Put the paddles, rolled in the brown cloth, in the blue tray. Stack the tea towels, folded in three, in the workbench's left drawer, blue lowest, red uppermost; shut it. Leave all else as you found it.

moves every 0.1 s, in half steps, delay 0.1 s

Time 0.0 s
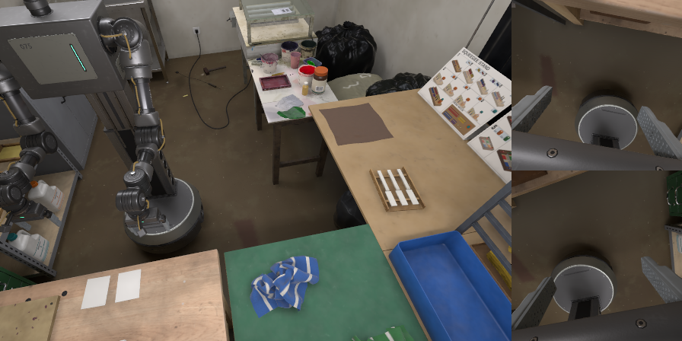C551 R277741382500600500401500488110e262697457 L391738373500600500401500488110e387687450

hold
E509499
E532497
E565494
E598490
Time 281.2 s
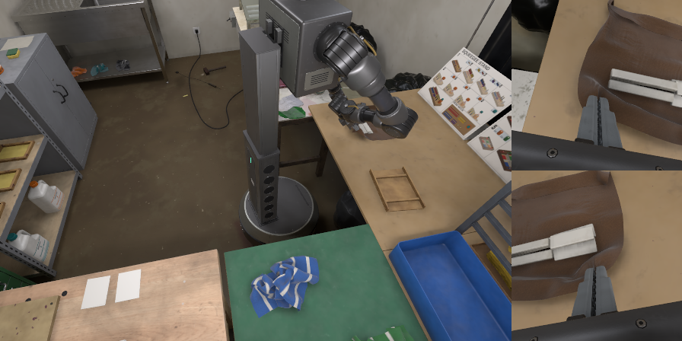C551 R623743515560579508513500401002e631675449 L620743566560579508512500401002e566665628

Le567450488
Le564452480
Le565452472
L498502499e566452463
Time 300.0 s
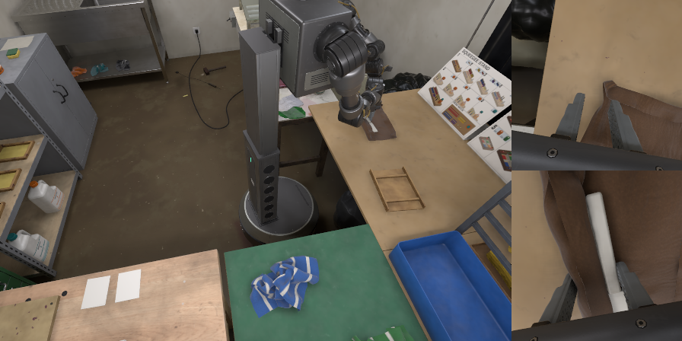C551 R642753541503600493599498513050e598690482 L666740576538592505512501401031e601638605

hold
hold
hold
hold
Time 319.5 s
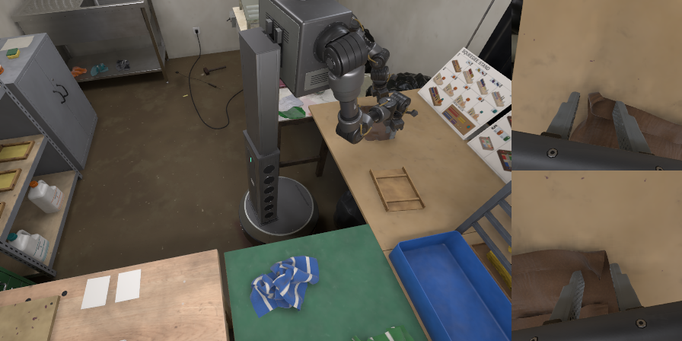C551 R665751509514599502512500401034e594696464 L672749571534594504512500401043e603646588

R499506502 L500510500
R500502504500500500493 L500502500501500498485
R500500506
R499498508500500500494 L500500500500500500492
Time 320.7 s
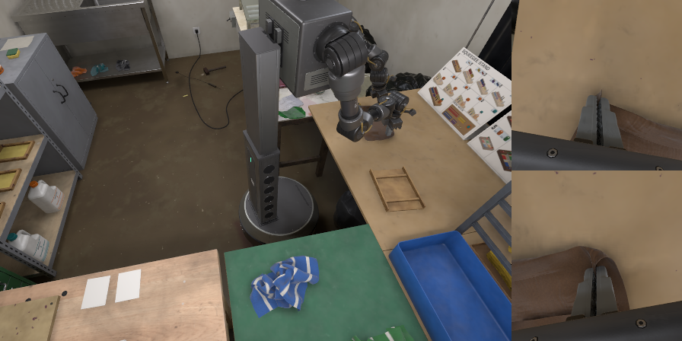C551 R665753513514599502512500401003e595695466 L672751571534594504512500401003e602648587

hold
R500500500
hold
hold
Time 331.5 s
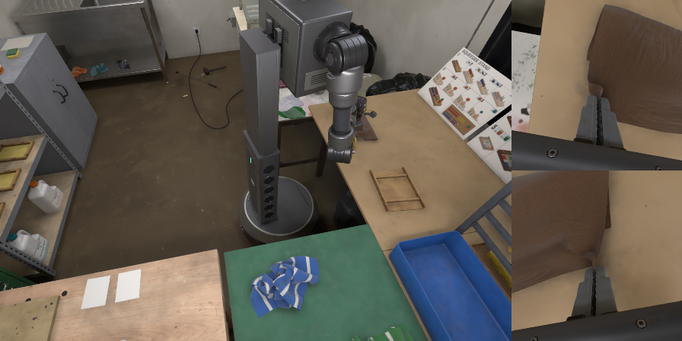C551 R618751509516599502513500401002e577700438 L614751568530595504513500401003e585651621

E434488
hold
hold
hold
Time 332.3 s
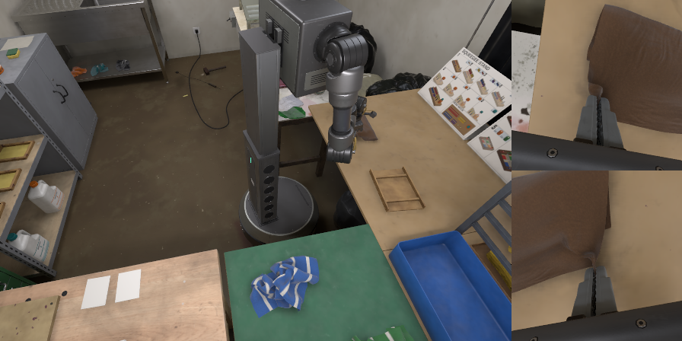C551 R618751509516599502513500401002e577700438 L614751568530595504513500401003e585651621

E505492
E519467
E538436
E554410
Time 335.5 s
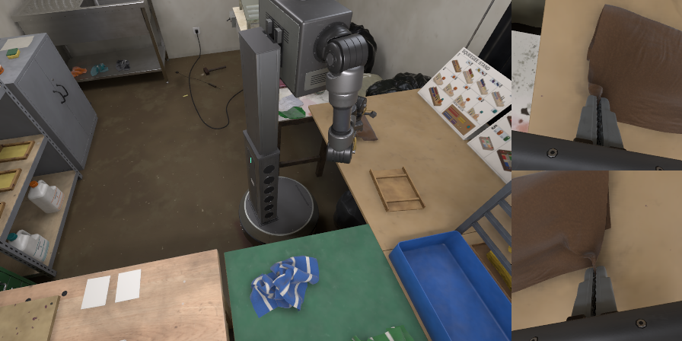C551 R618751509516599503513501401002e577700438 L614751568530595503513500401003e585651621

L499502502
R499500497498502499514 L500500500502502501523
R499498497 L498498499
R499496497500500500506 L497496501500500500505
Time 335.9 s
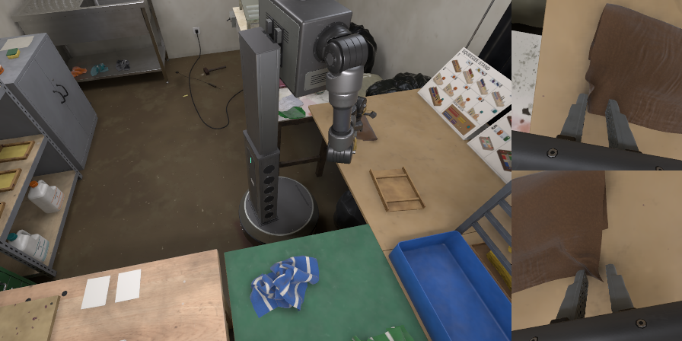C551 R617751508516599502512500401024e578700437 L614751569529596504512500401025e585651621

R497496497 L497496503
R497494497 L497492501
R500478494500500494500 L498480499
R508462490501500486504 L501468498500500500505e512478502
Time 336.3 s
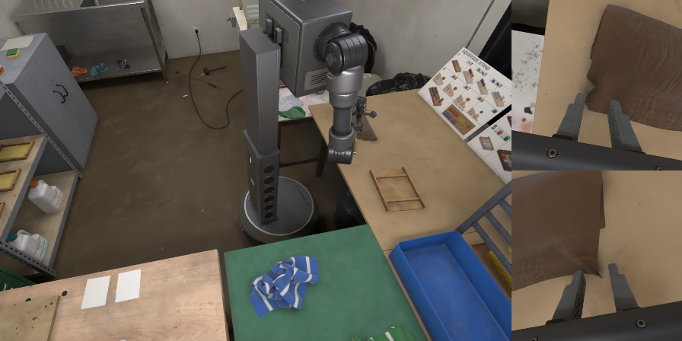C551 R617750508516599502512500401030e577700436 L613749569529595504512500401030e585651622

R511454487502500484500 L505462498e516472502
R513456484503500486500 L508462495500502500505
R521464480502500490500 L511476489500514500500
R529470475501500492500 L515488484500526500505
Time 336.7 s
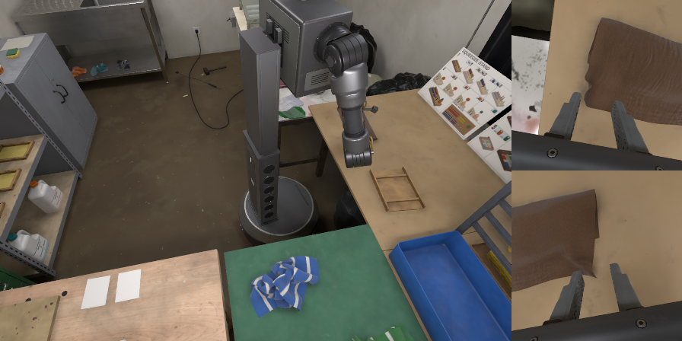C551 R620740504528596504512500401034e591695428 L614741568530595503510500401040e588646622

R534476474500500494500 L515496482498532499500
R537478471500500494500 L518496481498534499505
R537476471501500492500 L518496481500534500500e509484499
R537476471501500492500 L519496479500532500505e510486495
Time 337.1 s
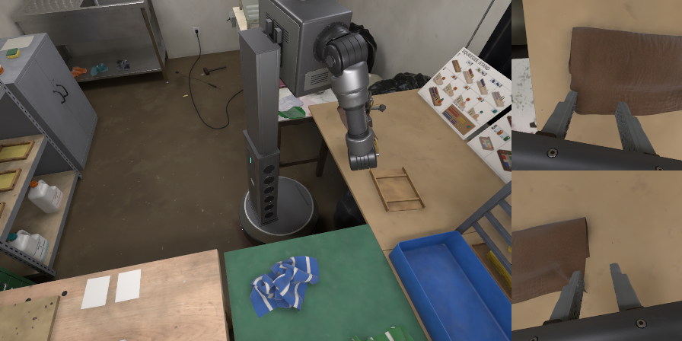C551 R627735498533594504512500401034e594693422 L618740564530595495486499401050e589643623

R537476471501500492500 L516496481498532499500e510484497
R537476471500500494500 L516494481499532497505
R537476471500500494500 L518494481499534497500
R535476471501500492500 L515496482498534499505
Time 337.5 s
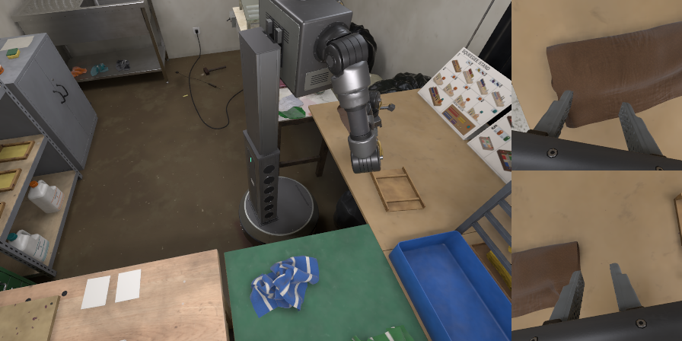C551 R636729491538592505512500401034e594690416 L622739559528595487459499409060e591639621

R537476471501500492500 L516494481498534499500
R537476471501500492500 L516494481500532500505
R537476471501500492500 L516496481500532500500
R537476471499500491500 L516498481498532499504
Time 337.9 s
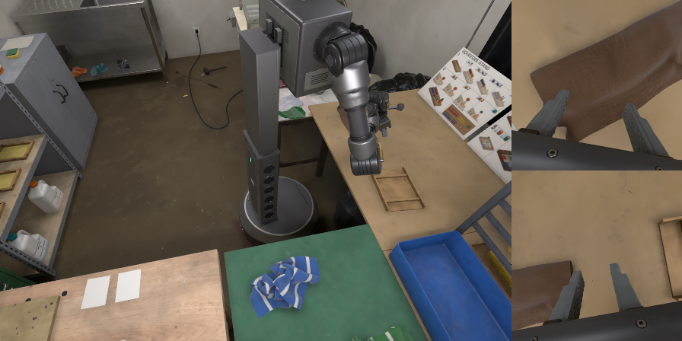C551 R643724486543590506513501401034e594689413 L625738556524595480440499420070e593638620

R537476471501500492500 L516500481499532497500e515488484
R536476473500500494500 L514502480499532497505
R520486482 L512504479500532500500
L512504479500532500504
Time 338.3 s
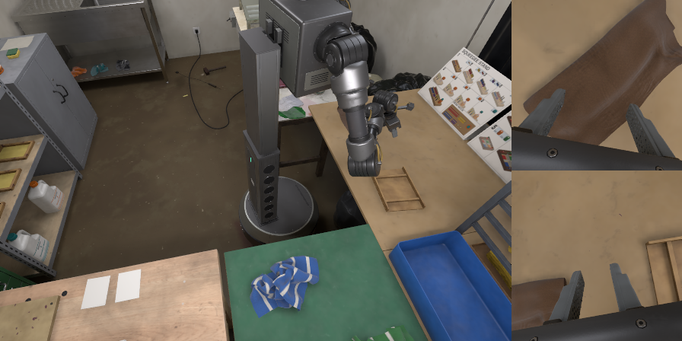C551 R651719480547588506513500401034e592689411 L629739551520595474422499437079e596635617

L514506480498532499500
R502500501 L512506479498532499504
L512506481500530500500
L514504480501530498505
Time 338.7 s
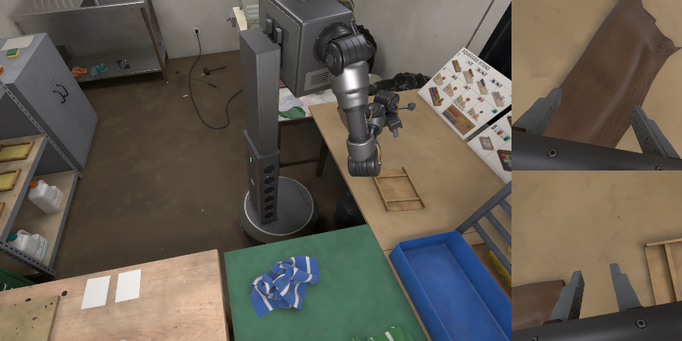C551 R651719480547588506513500401034e592689411 L632740547513594469409499458087e599635611

L514504480499532497500
L512504479498532499504e508506473
L512506481500530500500e510506469
L511506483500528500500
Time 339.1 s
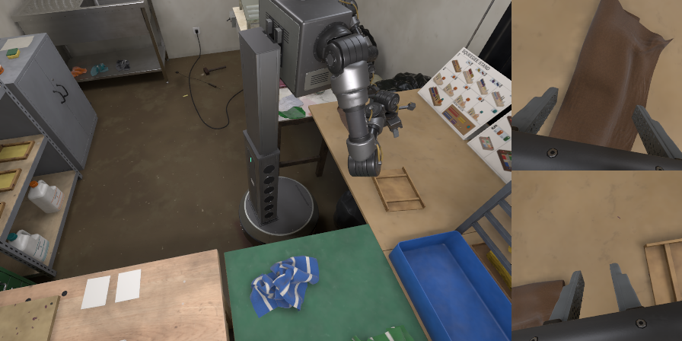C551 R651719480547588506513500401034e592689411 L635741542505594466401500484096e602636603

L506502490500518500500
R500500500501500498500
L500500500
hold
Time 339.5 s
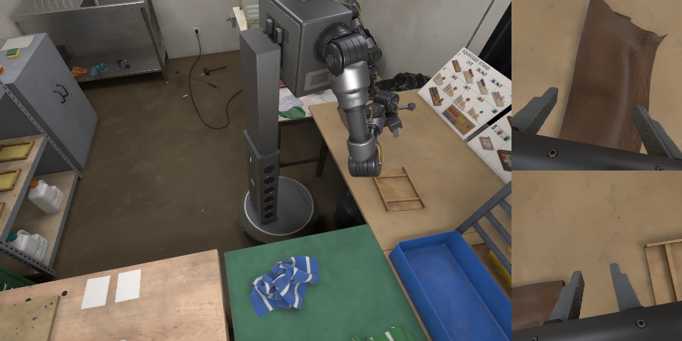C551 R651719480548588506512500401034e592689410 L636742540502594466400500492096e604635600

hold
hold
L500510496500500500504
L498520493500500500507
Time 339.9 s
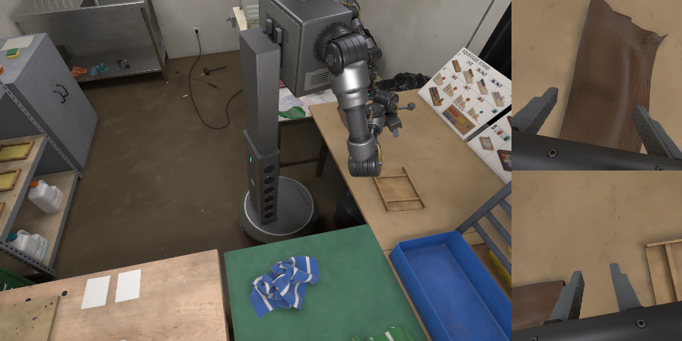C551 R651719480548588506513500401034e592689410 L636742540503594466400500492096e604635600

L498526493
L500524494
L500520496
L499516497
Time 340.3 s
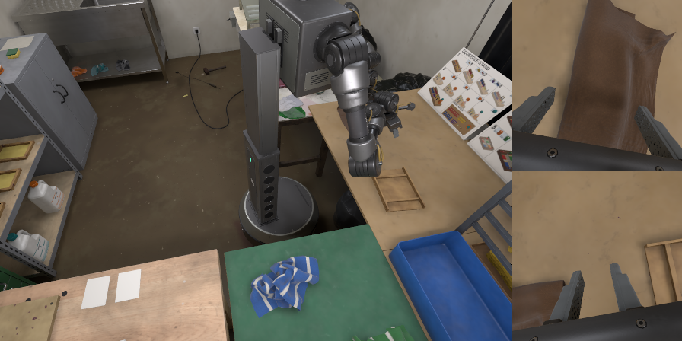C551 R651719480548588506513500401034e592689410 L636747539502594466400499492103e603639597

L500516500
L501514503
L499514502
L498514499
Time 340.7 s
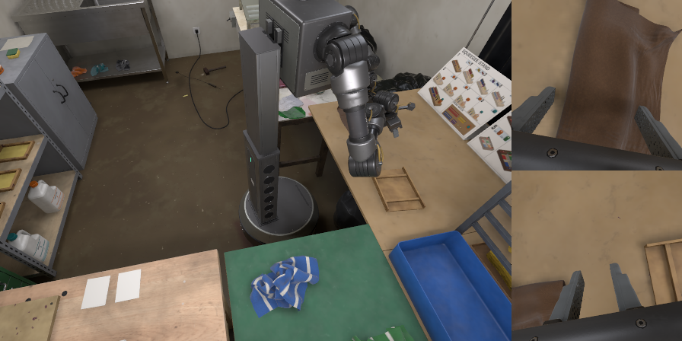C551 R651719480548588506513500401034e592689410 L636751539502594466400500492103e602643596

L500510500
hold
hold
L498498499500500500497
L500498500
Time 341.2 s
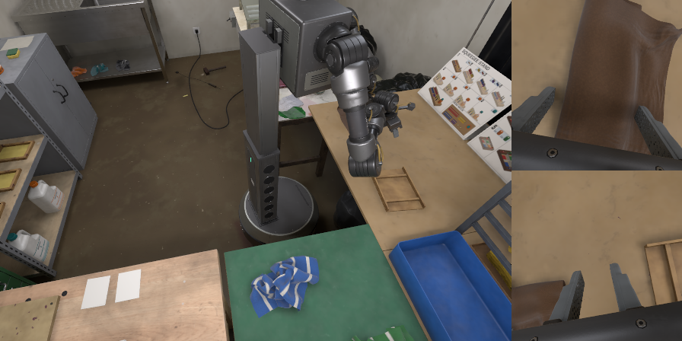C551 R651719480548588506513500401034e592689410 L636752539502594466400500492103e602644595

hold
L500500500500500500497
L500500500
L500500500500500500496
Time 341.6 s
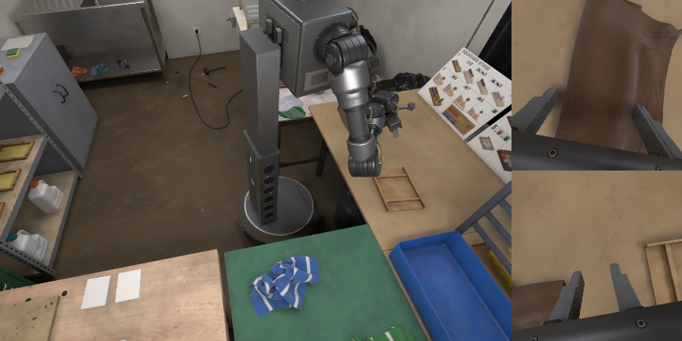C551 R651719480548588506513500401034e592689410 L636752539502594466400500492097e602644595

hold
L500500500500500500497
hold
L500500500500500500497
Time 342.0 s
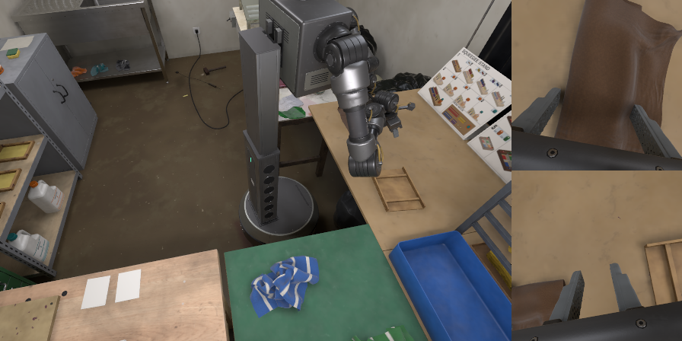C551 R651719480548588506513500401034e592689410 L636752539502594466400500492090e602644595

hold
L500500500500500500497
hold
L500500500500500500497
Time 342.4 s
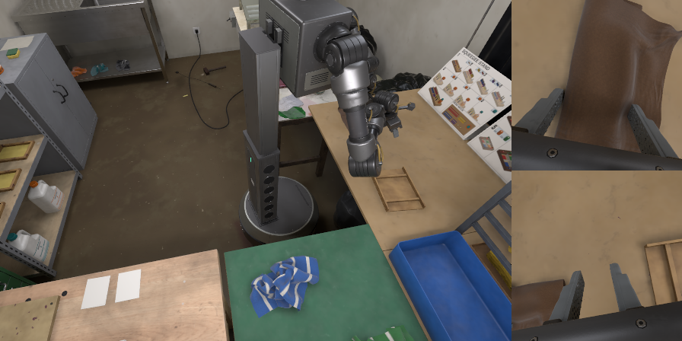C551 R651719480548588506513500401034e592689410 L636752539502594466400500492084e602644595

hold
L498500499501500498497
hold
L499500502500500500497
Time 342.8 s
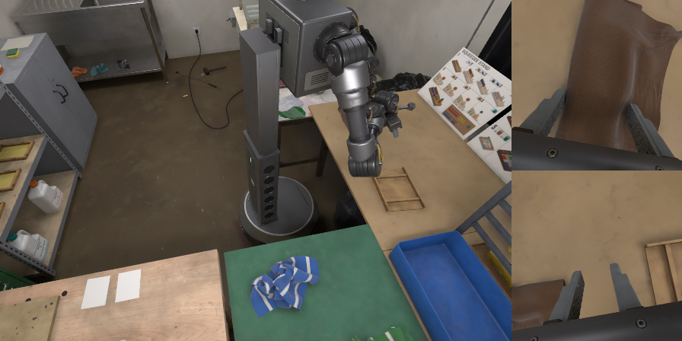C551 R651719480548588506513500401034e592689410 L636752538503594466400500492078e602644595

hold
hold
L500500500500500500497
hold
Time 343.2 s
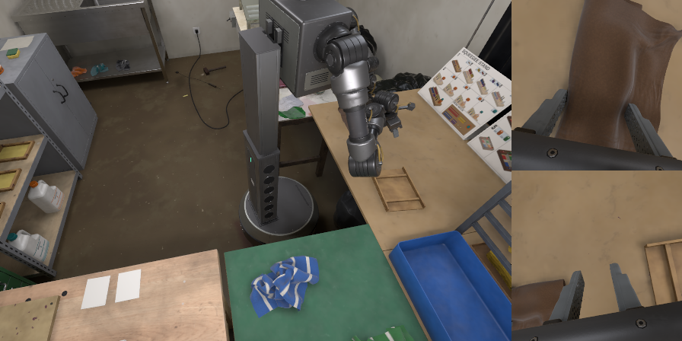C551 R651719480548588506513500401034e592689410 L636752539503594466400500492072e602644595

L500498500500500500497
hold
L500500500
hold
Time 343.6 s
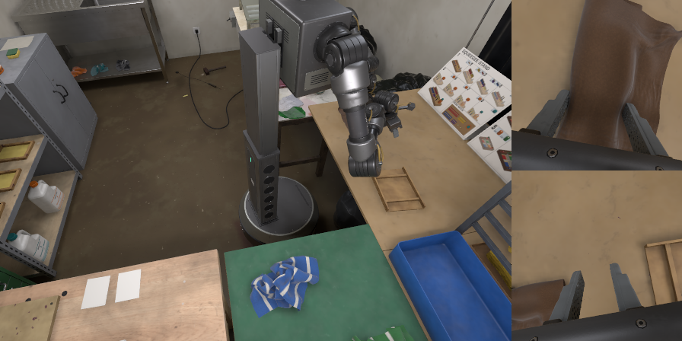C551 R651719480548588506513500401034e592689410 L636752539503594466400500492069e602644595

hold
L498500499498500499497
hold
L499500502500500500497
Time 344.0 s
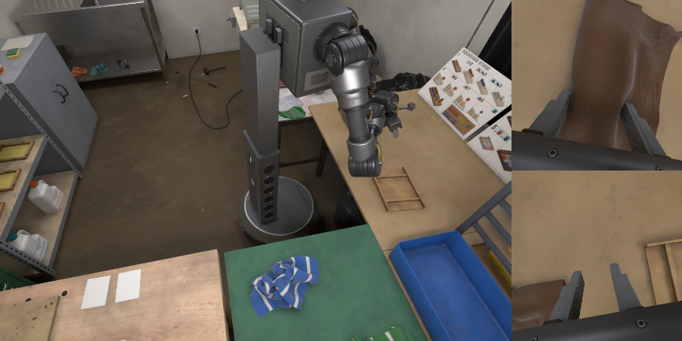C551 R651719480548588506513500401034e592689410 L636752539503594466400500492066e602644595

hold
L500500500
hold
L500500500500500500497
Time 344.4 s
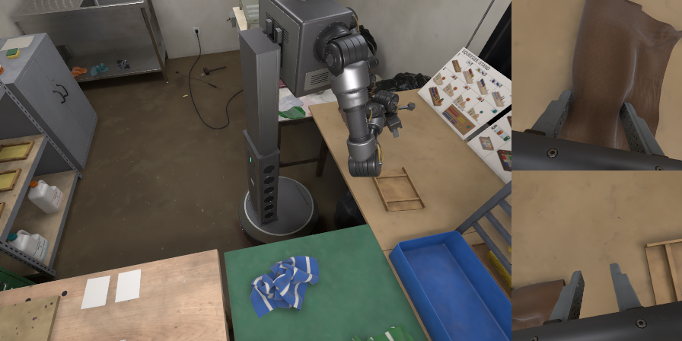C551 R651719480548588506513500401034e592689410 L636752539503594466400500492063e602644595

hold
L500500500500500500497
hold
L498500499500500500497
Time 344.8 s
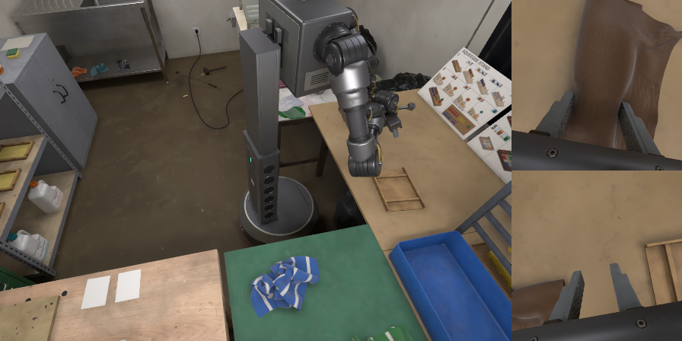C551 R651719480548588506513500401034e592689410 L636752539503594466400500492058e602644595

hold
L500500500
L500500500500500500497
L500500500
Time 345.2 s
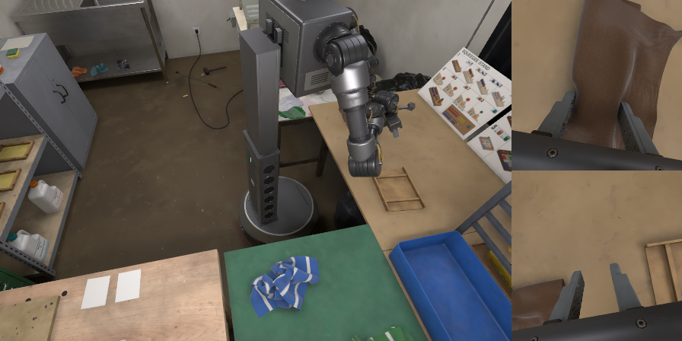C551 R651719480548588506513500401034e592689410 L636752539503594466400500492053e602644595

L500500500500500500497
hold
hold
hold
